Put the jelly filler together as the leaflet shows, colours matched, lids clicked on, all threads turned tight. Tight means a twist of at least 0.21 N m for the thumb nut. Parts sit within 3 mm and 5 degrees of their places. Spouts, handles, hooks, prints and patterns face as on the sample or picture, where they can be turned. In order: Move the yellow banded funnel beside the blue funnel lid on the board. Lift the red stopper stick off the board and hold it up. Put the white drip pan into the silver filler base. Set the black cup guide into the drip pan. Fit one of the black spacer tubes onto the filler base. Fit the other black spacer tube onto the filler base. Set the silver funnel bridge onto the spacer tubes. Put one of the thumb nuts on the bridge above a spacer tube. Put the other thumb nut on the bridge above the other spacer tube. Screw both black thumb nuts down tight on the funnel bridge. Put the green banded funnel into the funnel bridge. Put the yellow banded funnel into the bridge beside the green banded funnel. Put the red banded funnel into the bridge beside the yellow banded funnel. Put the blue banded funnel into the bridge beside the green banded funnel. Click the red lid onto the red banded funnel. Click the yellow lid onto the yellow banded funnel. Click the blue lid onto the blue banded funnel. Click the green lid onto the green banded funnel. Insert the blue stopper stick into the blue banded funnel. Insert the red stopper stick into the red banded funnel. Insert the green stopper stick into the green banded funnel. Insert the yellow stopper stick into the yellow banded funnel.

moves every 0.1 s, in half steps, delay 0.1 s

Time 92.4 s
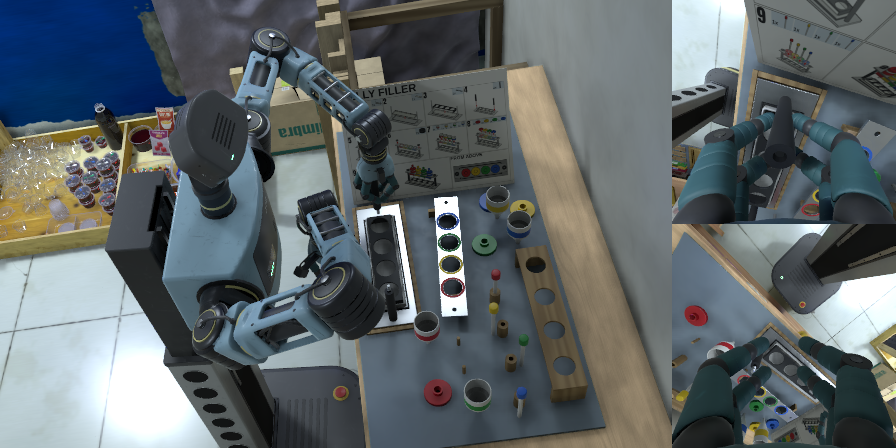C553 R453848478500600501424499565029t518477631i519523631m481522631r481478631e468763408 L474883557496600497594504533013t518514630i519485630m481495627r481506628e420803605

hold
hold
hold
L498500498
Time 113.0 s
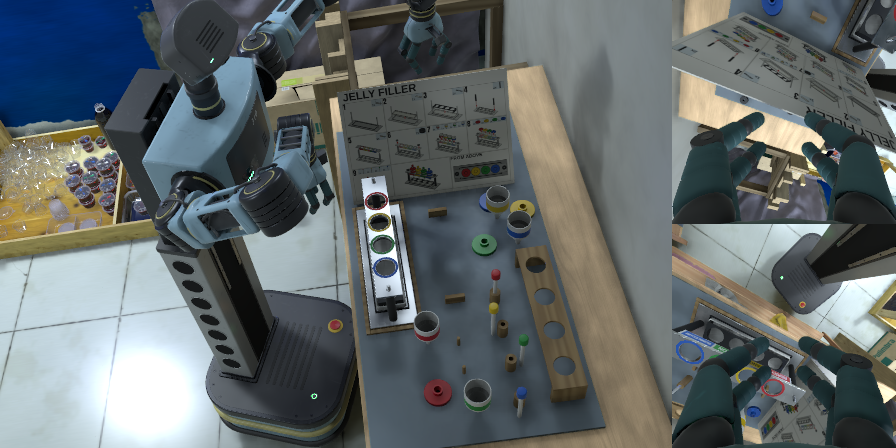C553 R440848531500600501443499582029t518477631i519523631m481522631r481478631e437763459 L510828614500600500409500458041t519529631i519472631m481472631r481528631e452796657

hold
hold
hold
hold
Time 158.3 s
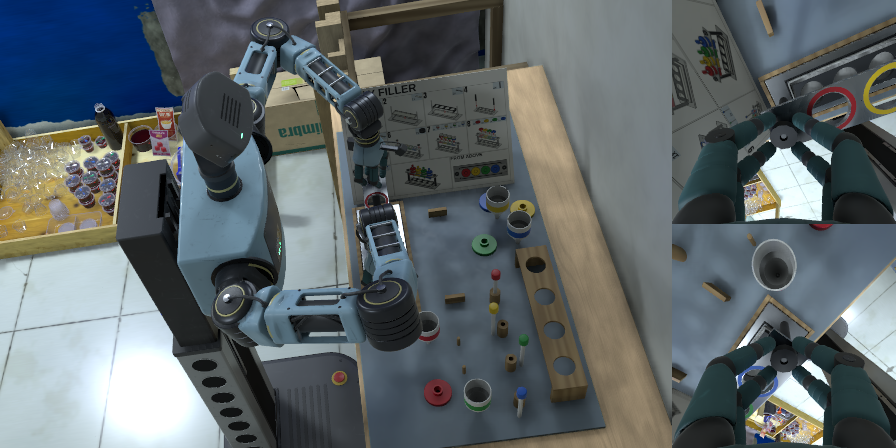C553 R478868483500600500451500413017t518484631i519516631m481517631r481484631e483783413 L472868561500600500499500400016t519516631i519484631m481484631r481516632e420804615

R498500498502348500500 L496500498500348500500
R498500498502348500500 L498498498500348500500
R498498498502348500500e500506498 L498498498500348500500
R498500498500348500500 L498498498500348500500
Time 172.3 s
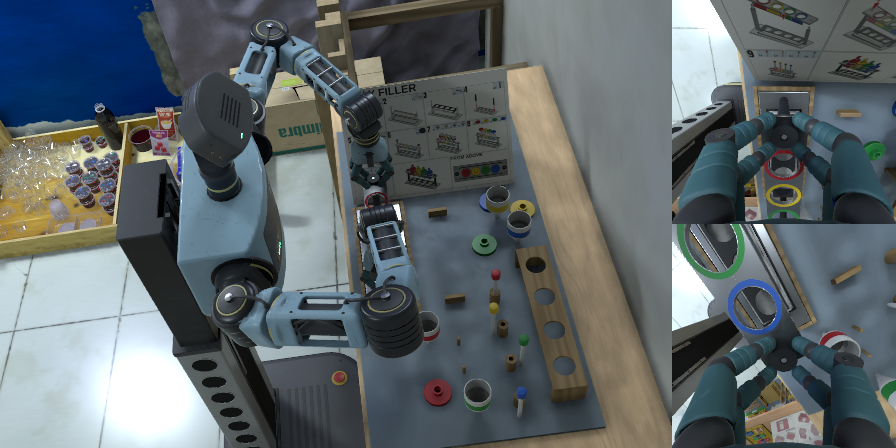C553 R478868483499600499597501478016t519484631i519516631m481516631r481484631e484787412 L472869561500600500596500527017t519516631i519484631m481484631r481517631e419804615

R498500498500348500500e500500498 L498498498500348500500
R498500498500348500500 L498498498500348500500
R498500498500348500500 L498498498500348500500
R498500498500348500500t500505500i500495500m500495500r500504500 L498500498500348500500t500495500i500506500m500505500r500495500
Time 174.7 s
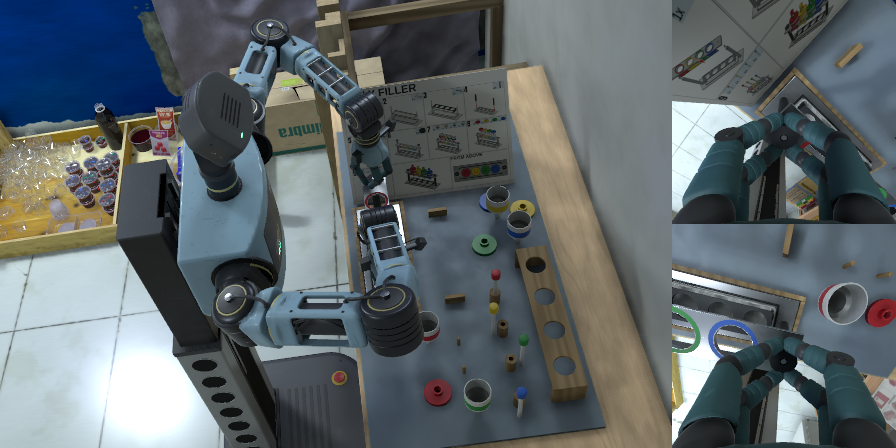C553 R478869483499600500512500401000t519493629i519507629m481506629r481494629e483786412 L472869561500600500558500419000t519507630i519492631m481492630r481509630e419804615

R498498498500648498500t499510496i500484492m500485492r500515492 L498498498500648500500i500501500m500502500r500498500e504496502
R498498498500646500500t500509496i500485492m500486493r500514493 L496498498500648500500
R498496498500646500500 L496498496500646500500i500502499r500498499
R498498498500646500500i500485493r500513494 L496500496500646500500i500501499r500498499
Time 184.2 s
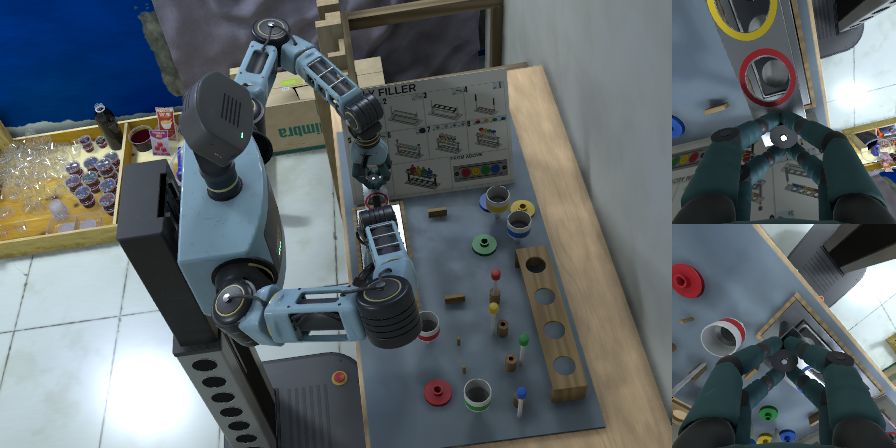C553 R478869483500600500437500578000t519490631i519506630m481510631r481495629e483782414 L473869561500600500408500539000t520504630i519488632m481496629r481510632e420804615

R498498498i500504501r500496501 Lt498505501i500504499
hold
hold
Lt498500501m500499501
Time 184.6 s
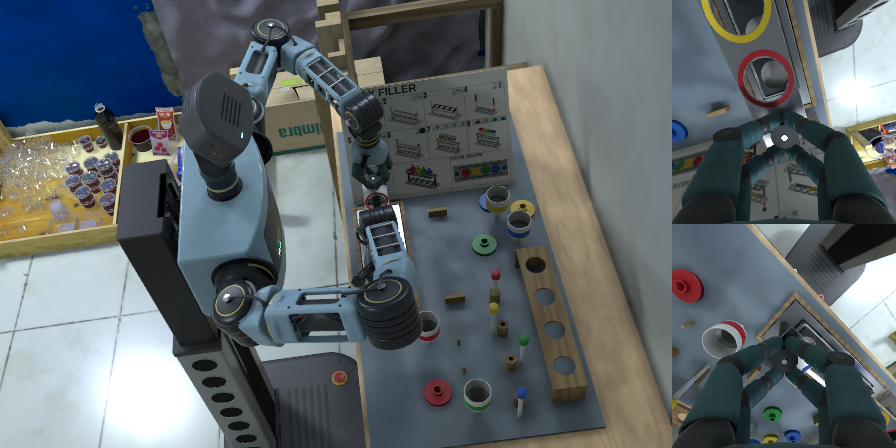C553 R478869483500600500423500564001t519492631i519509630m481508631r481492630e483783413 L473869561500600500402500521000t520507630i519491631m481494630r481509631e420804615

Rt500498500m500501500 Lt499500501m500498501
Rt500493501i500505501m500506501r500494501 Lt499506501i500495500m500492501r500505500
Rt500485501i500513501m500514501r500486501 Lt499516501i500487500m500484501r500513500
Rt500483501i500517501m500518501r500482501 Lt499520501i500483500m500479501r500518500
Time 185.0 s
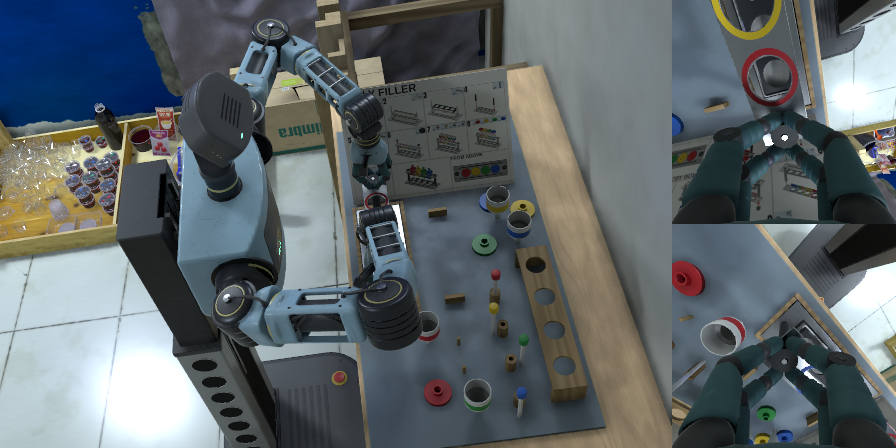C553 R479869483500600500422500563012t519485631i519513631m481512631r481487631e483783413 L473869561500600500402500518007t520510630i519487631m481490630r481511631e420804615

Ri500515500m500516500 Lt499519501i500485500m500482501r500518500
Ri500508500m500509500 Lt499509500i500492500m500490500r500511500
Rm500504499 Lt499503500m500496500r500504500
hold
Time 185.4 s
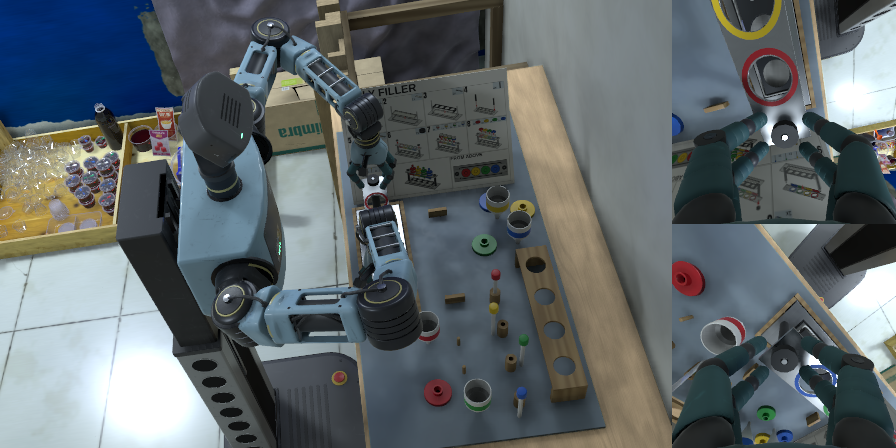C553 R478869483500600500422500563037t519474632i519527631m481527632r481474631e483783413 L472869561500600500402500519038t519528631i519474631m481473631r481527631e420804615

L498498498t500499500
R498496500 L496496498
R496492500502490500500t500499499 L496492500502490500500
R498492500502456500500e498496500 L496492500502456500500
R498496500500422500500 L496494500500420500500
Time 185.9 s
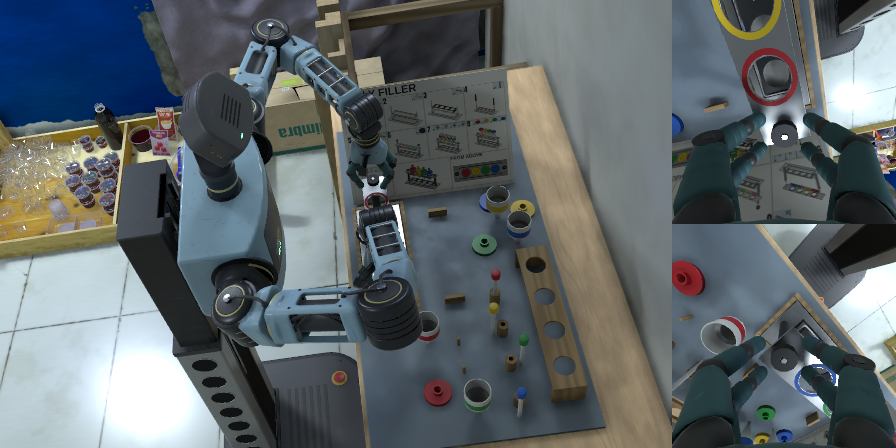C553 R478868483500600500420500560038t519473631i519527631m481527631r481473631e483782413 L472869561500600500401500516038t519527632i519473631m481473631r481528631e420804615

R498498498500396500500 L498498498500394500500
R498500498500384500500 L498500498500384500500
R498500498500380500500 L498500498500380500500
R498500498500378500500 L498498498500378500500
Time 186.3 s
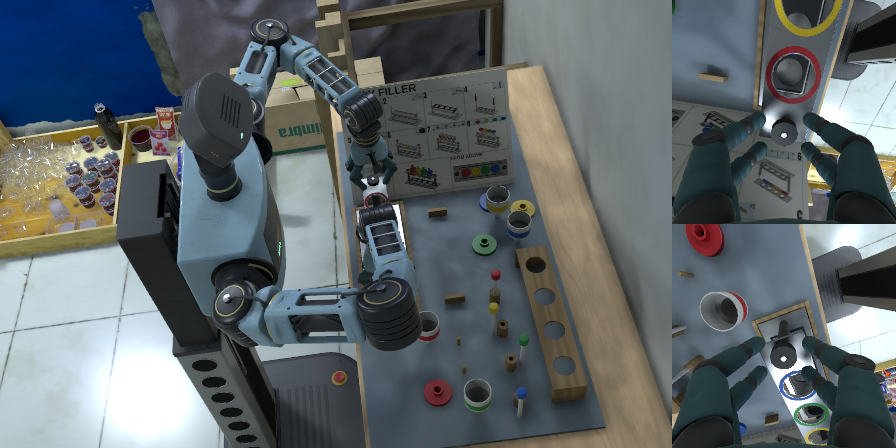C553 R478868483500600500400500502038t519473631i519527631m481527631r481473631e483783413 L472869561499600500411500455038t519527632i519473631m481473631r481527631e420804615

R498498498500378500500e500502498 L498498498500376500500
R496498500500388500500 L494498500500388500500
R491500507500422500500 L488500503500422500500
R487500513 L480500507
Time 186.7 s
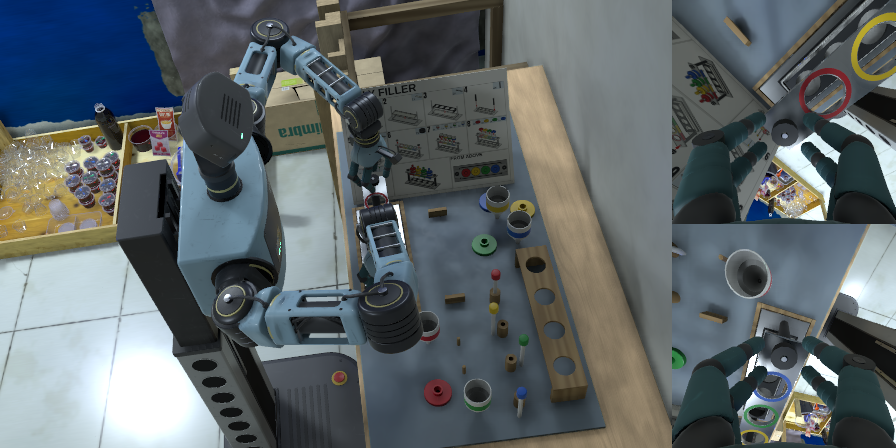C553 R478868483499600500414499449038t519473631i519527631m481527631r481473631e483784413 L472869561499600500449500414038t519527632i519473631m481473631r481527631e419804615

R483502519502482500500 L475500508500482500500
R483500519 L475500508
R487500513 L482500505
hold
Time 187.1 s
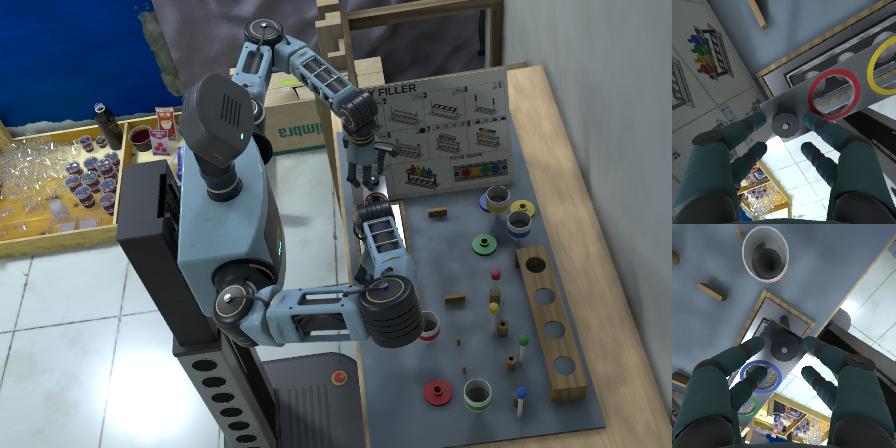C553 R476868487499600500421499439038t519473631i519527631m481527631r481473631e484784416 L468869563499600500460499408038t519527632i519473631m481473631r481527631e414803616

hold
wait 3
L498498500
L498500500
L498500500
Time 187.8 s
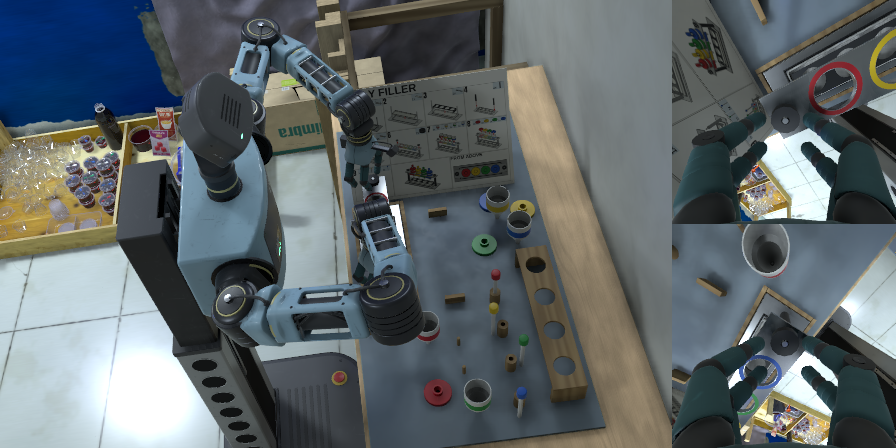C553 R476868487499600500421500439038t519473631i519527631m481527631r481473631e484784416 L468869563499600500460499408038t519527632i519473631m481473631r481527631e414803616

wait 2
R498502498 L498500498
Rt500505500i500493499m500495500r500507499 L498502498t500493500i500506500m500506500r500494500
R498504498t500511500i500487499m500489500r500513499 Lt500487500i500512500m500512500r500488500
Rt500511500i500488500m500489500r500512500 L498502498i500512500m500512500r500488500
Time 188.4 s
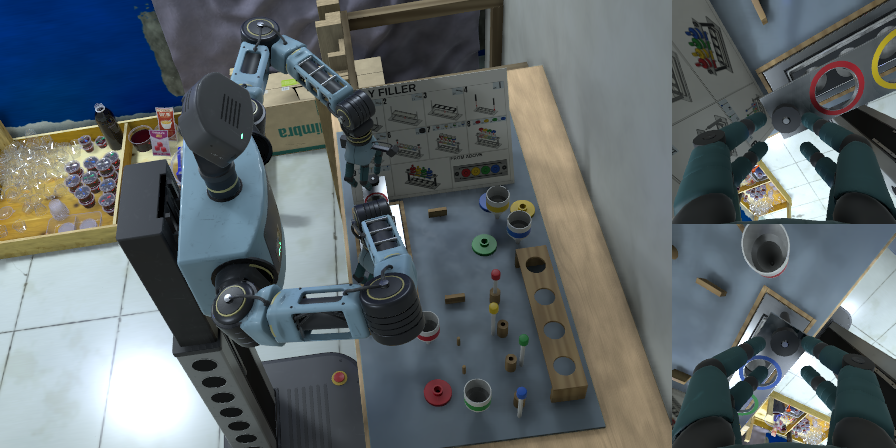C553 R476869487499600500421500439029t519477631i519522631m481524631r481478631e484784417 L468869563499600500460499408029t519523632i519478631m481478631r481523631e414803616

Rt500502500i500496499m500496499r500504499 Lt500496498i500504498m500504498r500496498
R498500498t500510496i500480492m500484493r500516493 Lt500485493i500521490m500518491r500482491
Rt500522488i500464479m500469482r500531481 Lt500475486i500536478m500530480r500469480
Rt500529484i500457470m500463474r500537473 Lt500471484i500540474m500533477r500467477
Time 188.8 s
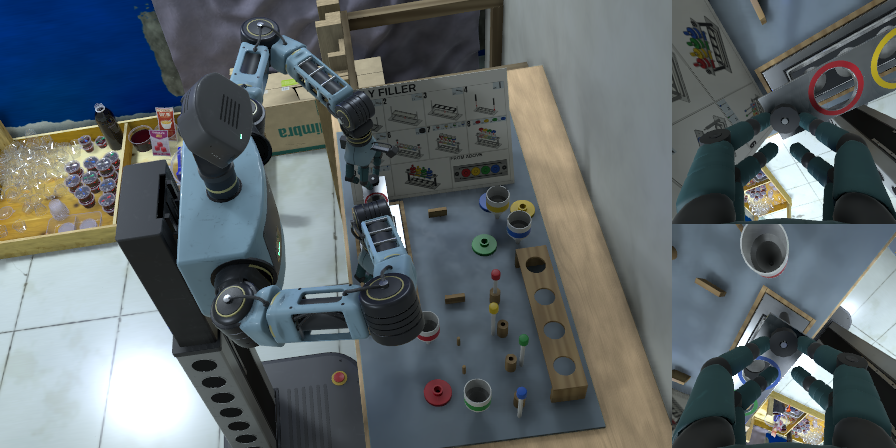C553 R475869487499600500421499439022t519481630i519519631m481506625r481496625e484785417 L468870563499600500460499408023t519520630i519482630m481495624r481505625e414803616

Rm500473480r500526480 Lt500470484i500540473m500524483r500476483
Rt499531483i500455468m500472479r500528479 Lr500476483
Rt499531484m500472480 Li500540473
hold
R498498498500500498500
hold
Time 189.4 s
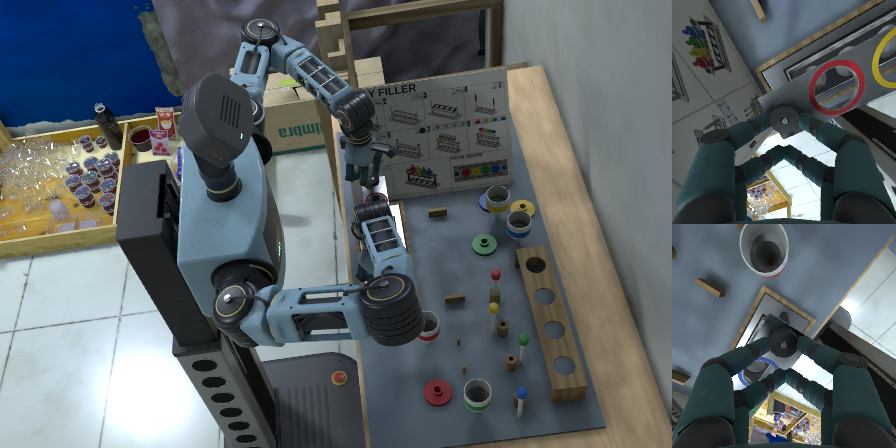C553 R475869487499600500421499439021t519481630i519518631m481506625r481496625e484785416 L468870563499600500460499409022t519520630i519482630m481495624r481505624e414803616

hold
hold
R500498500500510500500 L502498500500510498500
R502498500500522500500 L502498502500520498500
R504498502500530500500 L504498504500530498500
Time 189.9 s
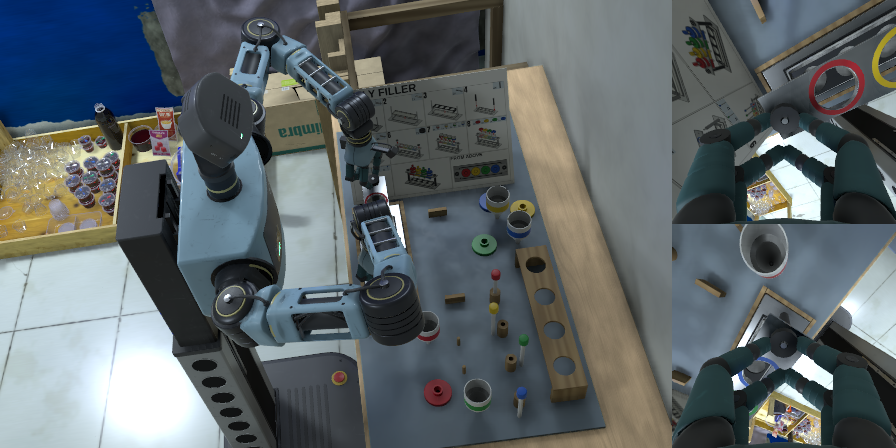C553 R476869487499600500418500443021t518481630i519518630m481506626r481496625e484785417 L468870563499600500456500410022t519520630i519482630m481495624r481505624e414803616

R504498502500534500500 L504496504500534500500
R504498502500536500500 L504496502500534500500
R504498500500536498500 L504496502500536500500
R504498500500538498500 L504498502500536500500
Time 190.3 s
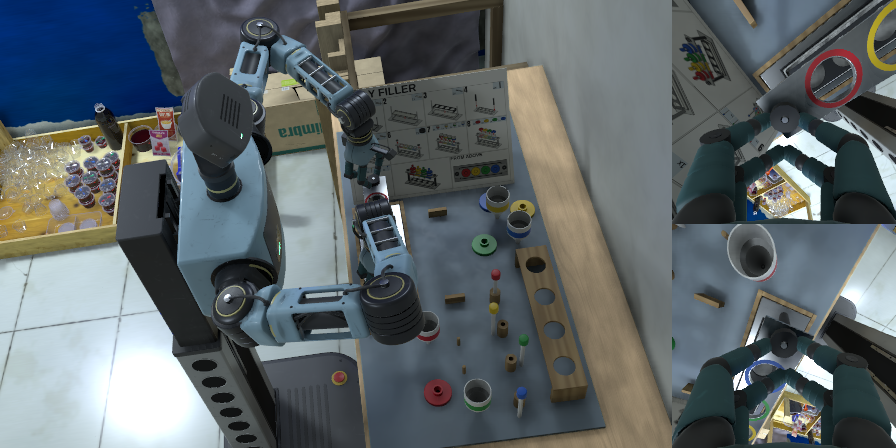C553 R476869487499600500409499459021t517482630i519519631m481506626r481496625e484785417 L468870564499600500441500419022t520519630i519482630m481495624r481505624e414803616

R498500498500498500500 L498498498500500500500
L496498496500488500500
hold
hold
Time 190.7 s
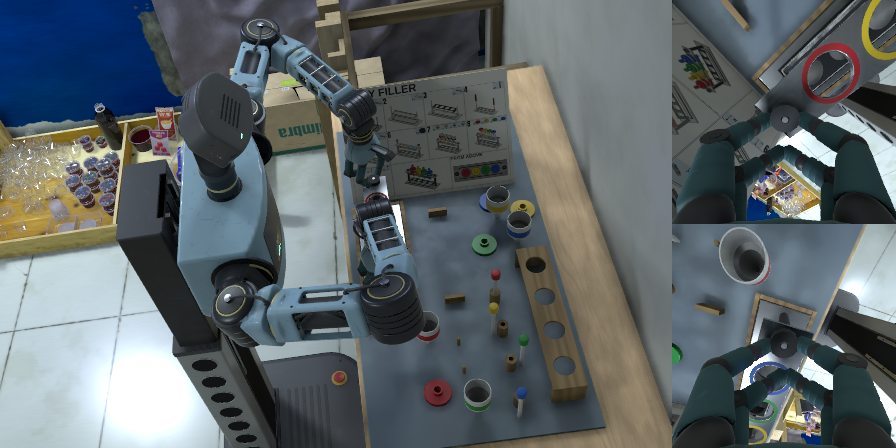C553 R476869487499600500409499459021t518482630i519519631m481506626r481496625e484785417 L468870564499600500441500419021t520519630i519482630m481495624r481505624e414803616

hold
R500498498500516500500 Li501540472
R504498500500534500500
R506498500500546500500
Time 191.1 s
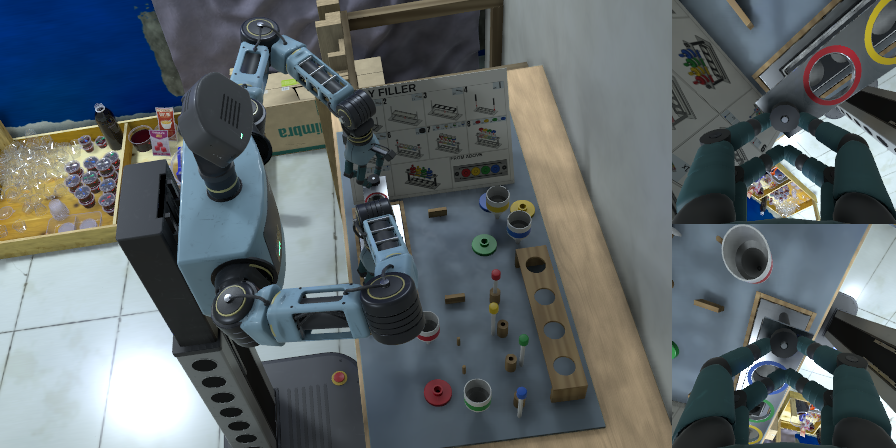C553 R477869487499600500407499464021t517482630i519518631m481506626r481496625e484785417 L468870564499600500442500418021t520519630i519482630m481495624r481505624e414803616

R506498500500550498500
R498500498500496500500i499455468m500471479 L498498498500500500500
R496500498500482500500i499455468
Rt502530484i499455467
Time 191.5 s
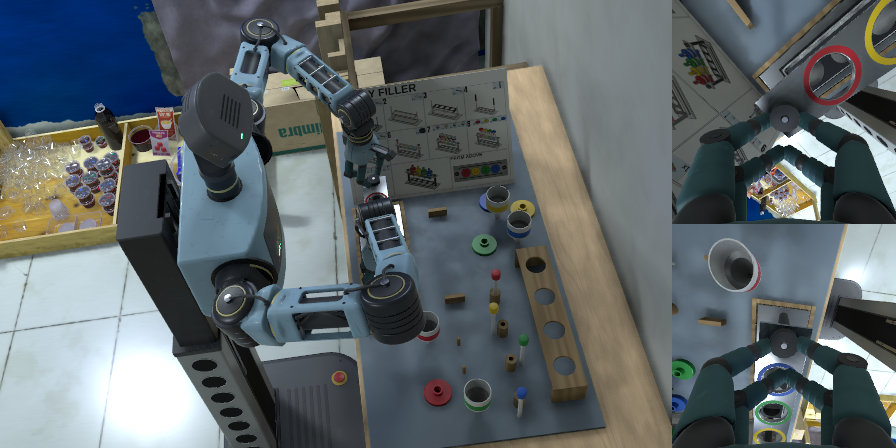C553 R477869488499600500403499474021t517482630i519519631m481506626r481496625e484785417 L468870564499600500442500418021t520519630i519482630m481495624r481505624e414803616

Ri498455467
Ri498455467
Ri498455467
R500498498500508500500i498455467
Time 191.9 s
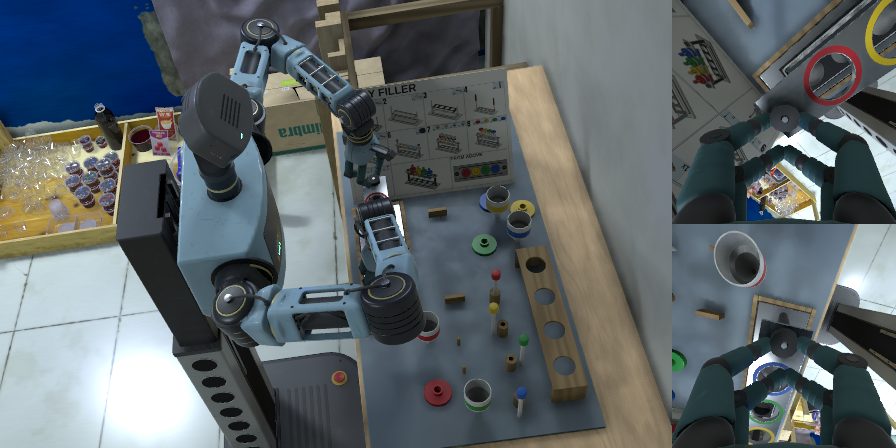C553 R477869488499600500405498469021t518482630i519519631m481505626r481496626e484785417 L468870564499600500443500418021t520519630i519482630m481495624r481505624e414803616

R500498498500516500500i498455467 Lt499472486i501540472
R502498498500524500500i498455467 Li501540472
R502500498500528500500i498455467 Li501540472
R504500498500530498500i498455467 Li501540472
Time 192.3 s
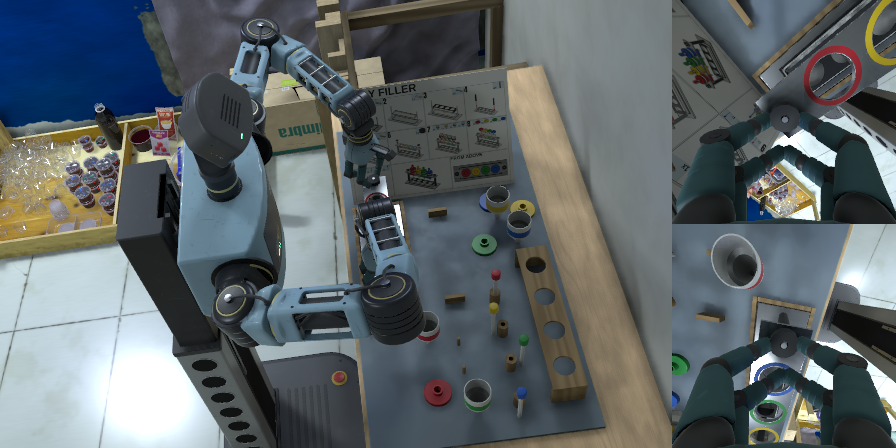C553 R477869488498600500403498478021t518482630i519518631m481505626r481496626e484785417 L468870564499600500443500418021t519519630i519482630m481495624r481505624e414803616

R504498498500532498500i498455467 Li501540472
R502498498500528498500i498455467 Li502540471
R502498498500522500500i498455467 Li502540471
R500500498500516500500i498455467 Li502540471
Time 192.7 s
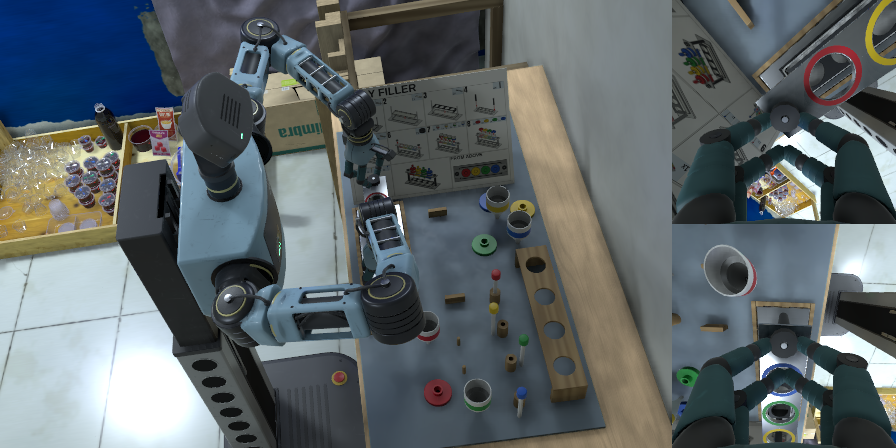C553 R478869488499600500400499491021t518482630i519518631m481505626r481496626e484785417 L468870564499600500443500418021t519519630i519482630m481495624r481505624e414803616

R500500498500514500500i498455467 Li502540472
R498500498500496500500i498455467 L498498498500500500500i502540472
Ri497455467 Li502540471
Ri497455467 Li502540471
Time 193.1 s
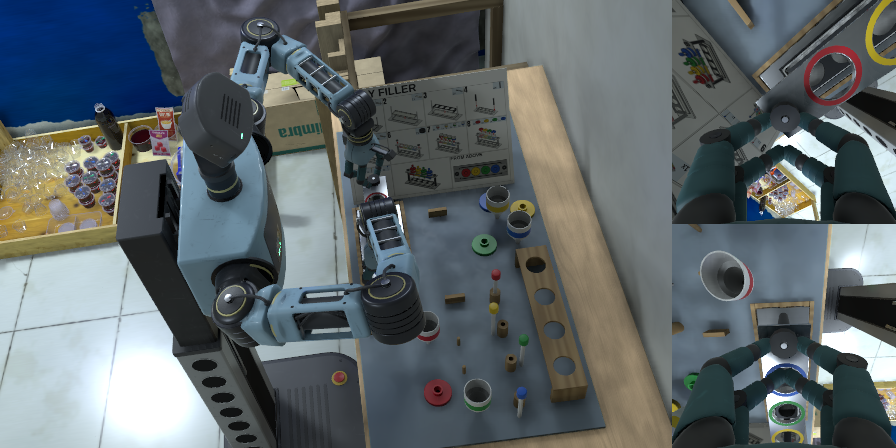C553 R478869488499600500400498493021t518482630i519518631m481505626r481496626e484785417 L468870564499600500443499418021t519519630i519482630m481495624r481505624e414803616

Rt502529485i497455467 Li502540471
Ri497455467 Li502540471
Rt501516494i498473488m500484491r500516491 Lt499485495i501523489m500513493r500487493
Rt499500500i500501500m500501500r500501500 Lt500499500i500499500m500501500r500501500
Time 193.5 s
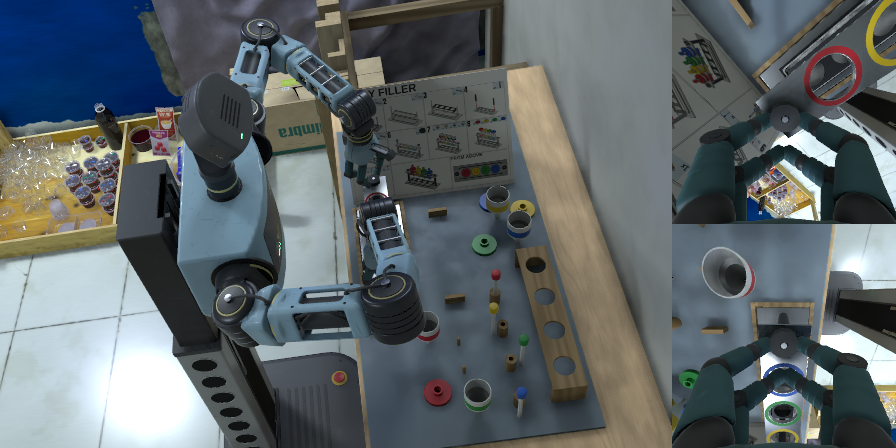C553 R478869488498600499400498491021t518481630i519519631m481506626r481495626e484785417 L468870564499600500443499418022t519520630i519482630m481495625r481505625e414803616

Rt499498500i500502500m500502500r500498500 Lt500502500i500498500m500498500r500502500
Rt500496500i500504500m500504500r500496500 Lt500504500i500497500m500496500r500504500
Rt501493501i500506500m500511502r500487502 Lt500504500i500497500m500496500r500503500
Rt501492501i500506500m500514503r500485503
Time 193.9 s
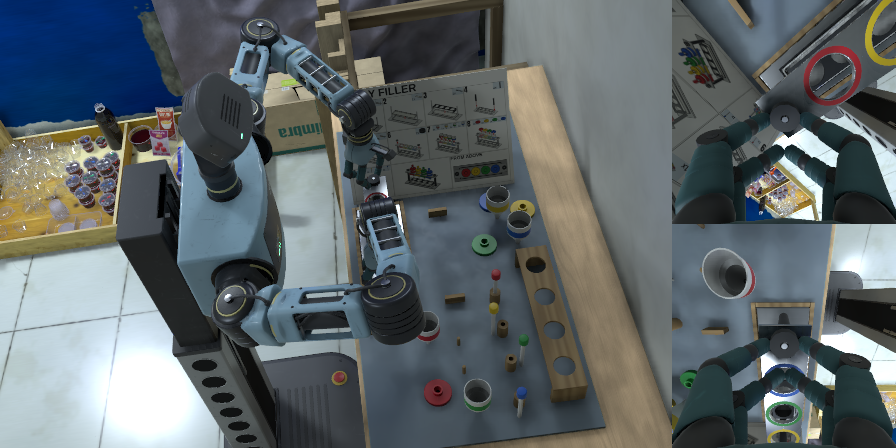C553 R478869488499600499400498491030t518477630i519523631m481511627r481491627e484785417 L468870564499600500443499418030t519524630i519478630m481491625r481509625e414803616

Rt501497501i500503500m500513504r500485504 Lt500500499i500498500m500494501r500505501
Rm500510503r500490503 Lt500499500m500494502r500506502
Rt500501500r500493502 Lt499500500i500498500m500491503r500509503
Rm500504501 Lt499502501i500498501m500490504r500510504
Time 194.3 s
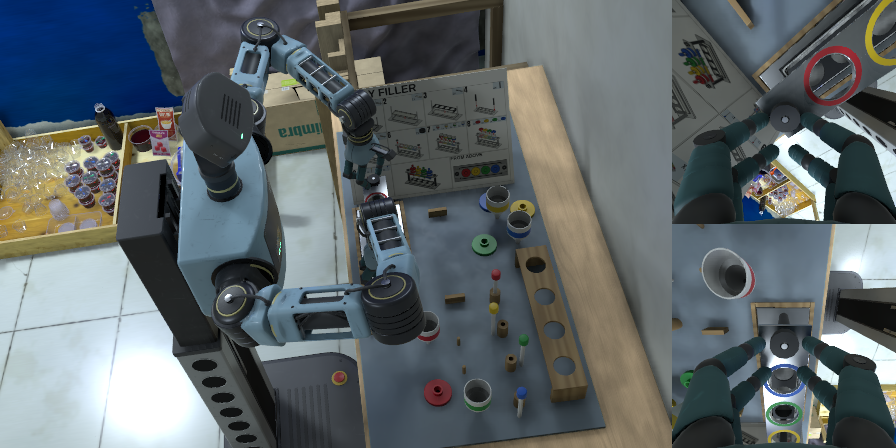C553 R478869488499600499400498492037t519474631i519527631m481524631r481476631e484785417 L468870564499600500443499418032t519524630i519476630m481485627r481515627e414803616

R498490498 L498492498i500498501m500491504r500509504
R498476498 L498482498i500498501m500493503r500507503
R503458492 L498462504m500495501r500505501
R509444481500496500500 L495438514
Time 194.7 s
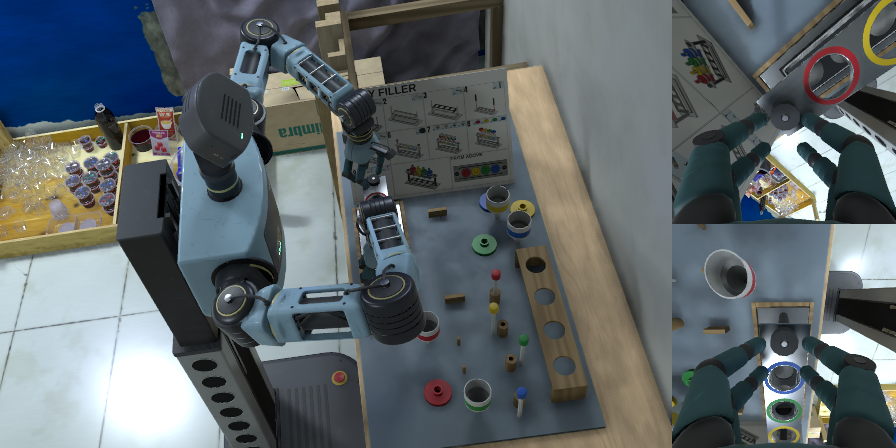C553 R478865487499600500400499492037t518474631i519527631m481526631r481474631e484784416 L468866564499600500443499418036t518526631i519474631m481475631r481525631e413803616

R525446456500490500500t500489500i500511500m500511500r500489500 L492422534m500498500r500502500
R543466429500484498500 L486418557500500498500
R559486404500478498500i500509500 L483424573m500499501
R570502388500476498500 L483434575
